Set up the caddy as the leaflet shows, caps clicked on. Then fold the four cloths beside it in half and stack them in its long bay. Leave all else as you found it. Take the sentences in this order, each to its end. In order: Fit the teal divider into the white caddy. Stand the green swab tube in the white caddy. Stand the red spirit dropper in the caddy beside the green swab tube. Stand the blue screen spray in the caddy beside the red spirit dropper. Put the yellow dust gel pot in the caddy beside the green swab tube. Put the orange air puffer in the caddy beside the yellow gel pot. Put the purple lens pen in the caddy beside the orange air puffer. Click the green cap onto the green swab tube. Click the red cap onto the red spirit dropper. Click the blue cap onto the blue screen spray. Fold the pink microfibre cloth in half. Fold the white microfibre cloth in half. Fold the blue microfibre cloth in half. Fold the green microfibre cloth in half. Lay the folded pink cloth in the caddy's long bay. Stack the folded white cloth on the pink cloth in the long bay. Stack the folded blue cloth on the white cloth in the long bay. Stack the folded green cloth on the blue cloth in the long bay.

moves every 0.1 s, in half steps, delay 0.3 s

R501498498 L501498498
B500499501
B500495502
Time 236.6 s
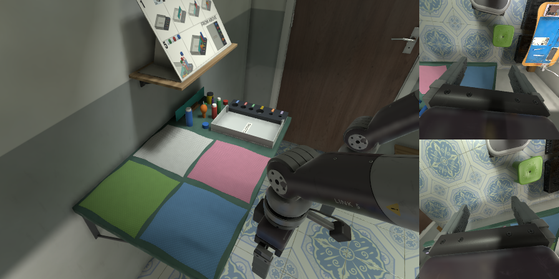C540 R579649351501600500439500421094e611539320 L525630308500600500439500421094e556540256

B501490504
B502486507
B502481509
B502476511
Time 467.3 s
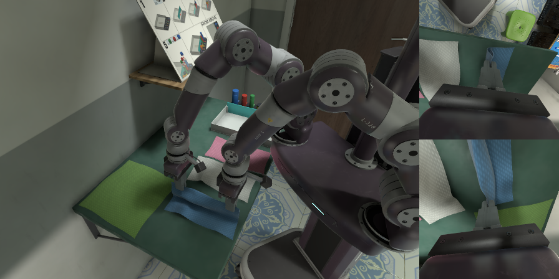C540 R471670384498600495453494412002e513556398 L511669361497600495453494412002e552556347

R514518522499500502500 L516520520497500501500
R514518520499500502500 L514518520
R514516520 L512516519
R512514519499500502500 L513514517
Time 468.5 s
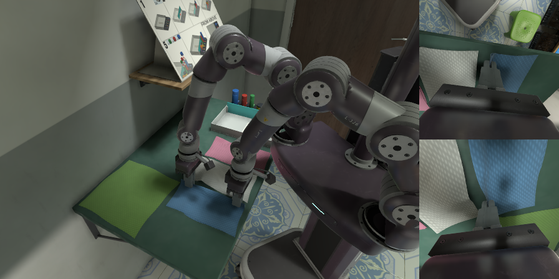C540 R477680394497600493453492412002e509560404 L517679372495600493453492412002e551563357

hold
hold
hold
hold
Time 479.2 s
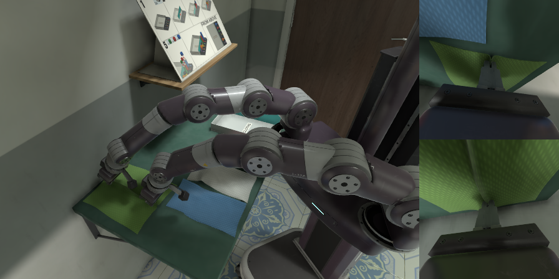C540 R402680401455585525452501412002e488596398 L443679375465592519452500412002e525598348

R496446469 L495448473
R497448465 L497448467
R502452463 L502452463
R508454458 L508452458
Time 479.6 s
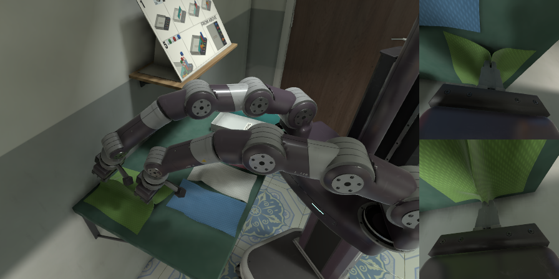C540 R401670396455586525452500412002e489592396 L442669371466592519452500412002e525592345

R512452453 L514452454
R514454452 L516456453
R519462452 L520462454
R523470453 L524470455
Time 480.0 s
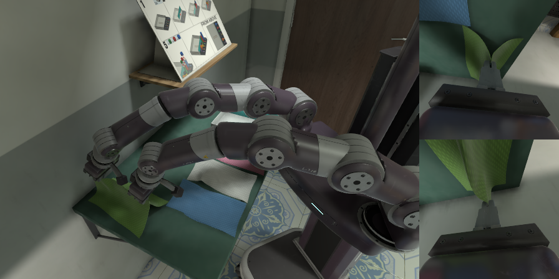C540 R401661387455586525452500412002e491588391 L443659362466592519452500412002e527583340

R528474455 L528476455
R535480455 L535482455
R539486454501500498500 L540488452
R542490453 L542490453
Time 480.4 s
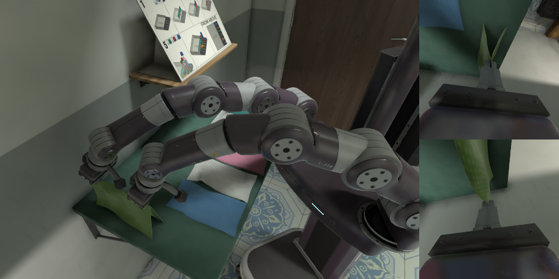C540 R405654378455586525452500412002e493585388 L446653354466592519452500412002e530576336

R544492454 L542492453
R544494454 L542494453
R544494454 L542494453
R544494454 L542494453
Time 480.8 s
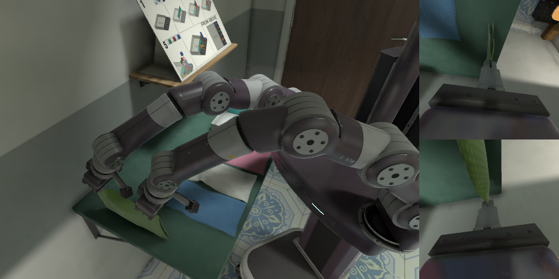C540 R413652369455586525452501412002e498580383 L454651344466592519452500412002e535567331

R544492454 L544494454
R545492454 L544492454
R546492452 L544492452
R547494451 L547494451
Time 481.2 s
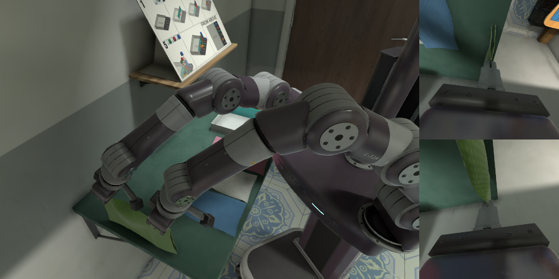C540 R423651357455586525452501412002e504575376 L464650333466592519452500412002e543559324

R546494452 L544494452
R541496461 L537496460
R534498469 L531498471
R525498477 L527498478
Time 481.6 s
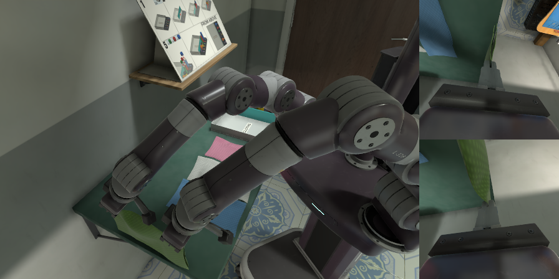C540 R431650348455586525452501412002e508573372 L473649323466592519452500412002e548556321

R521498482 L521498482
R514498490 L512498489
hold
hold
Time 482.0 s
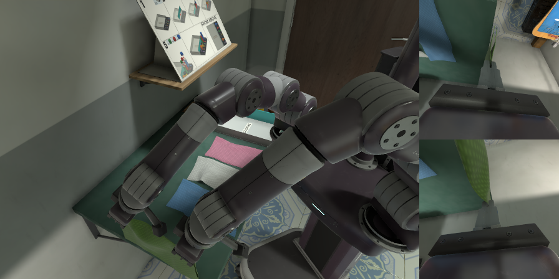C540 R438649341455586525452501412002e513572368 L479649317466592519452500412002e553553317

hold
L501498503
hold
R501498504 L501498503
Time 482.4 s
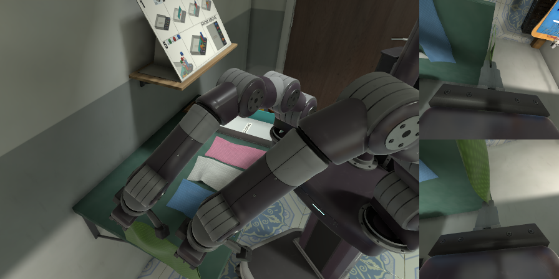C540 R439649341455586525452501412002e513572368 L480649316466592519452500412002e553553317

hold
L501498503
hold
hold
R506500506 L504498506
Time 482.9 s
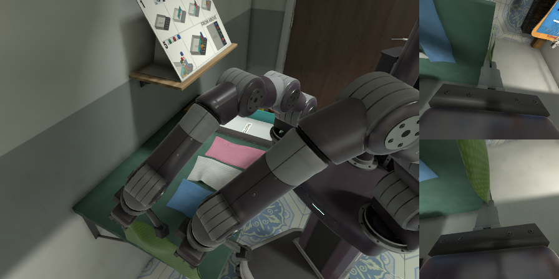C540 R438649341455586525452501412002e513572368 L480649316466592519452500412002e553553317

R509502511 L509500511
R510504514 L509504516
R511508517 L509506516
R509516516 L509514516
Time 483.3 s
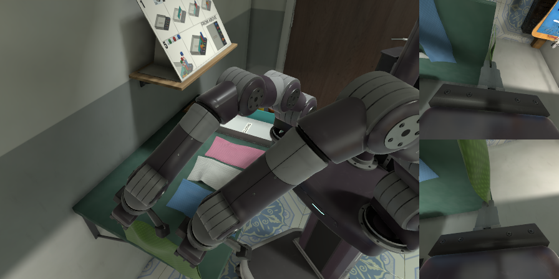C540 R439650342455586525452501412002e513571369 L480649317466592519452500412002e553552318

R509522516 L509522516
R509524516497500501500 L509524516499498502500
R511522518 L511524517
R514522522 L514522522
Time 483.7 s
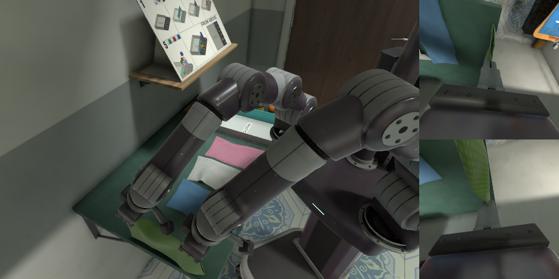C540 R441653345455586525453501412002e514570370 L482652321466592519452500412002e553553319

R514520522 L516522522
R514520522 L514520522497500501500
R514520522499500502500 L512520521
R512520521 L512518521
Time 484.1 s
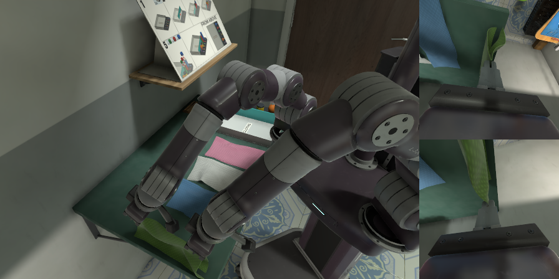C540 R443658349455586524453499412002e514569371 L484657324465592518453500412002e552554320

R512520521 L514518520
R512520521498500499500 L514520520
R514520522 L514522520497502501500
R514520522499500502500 L514520522
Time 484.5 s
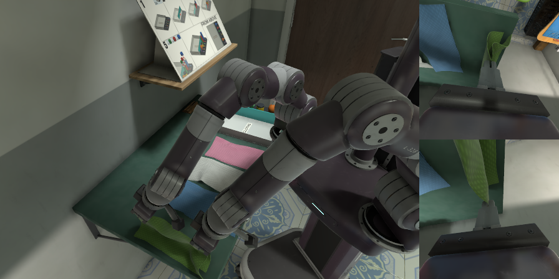C540 R445663353454586523453499412002e514569373 L486662329465592517453498412002e552556323

R512520521 L512518521
R512520519 L512520521
R512520519 L512520519
R514520522498500499500 L514520520
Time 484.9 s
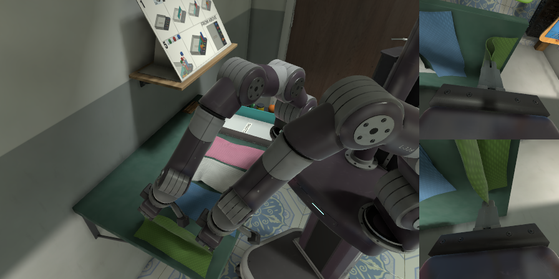C540 R448667358454586523453498412002e514569374 L489666333465592516452497412002e551558325

R514520522 L514520522499500502500
R514520522 L514520522
R514518522499500502500 L516520522
R512516521 L514516520
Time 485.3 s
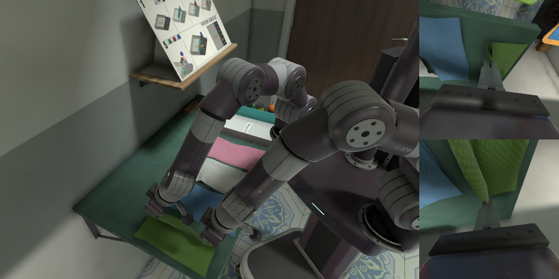C540 R450672362454586522453497412002e514570376 L491671337465592516452497412002e551561327

R511516518 L511514517
R510512514 L510510514
R507508511 L507508511
L506504506
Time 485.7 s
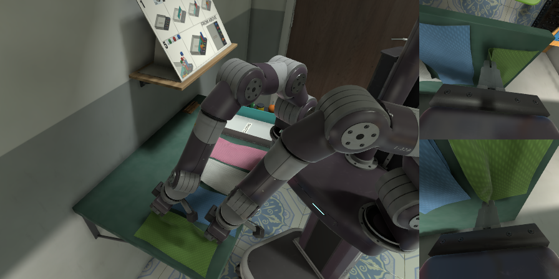C540 R452676367453586521453496412002e514571377 L493675342464592516452497412002e553564330

hold
R502498501
hold
hold
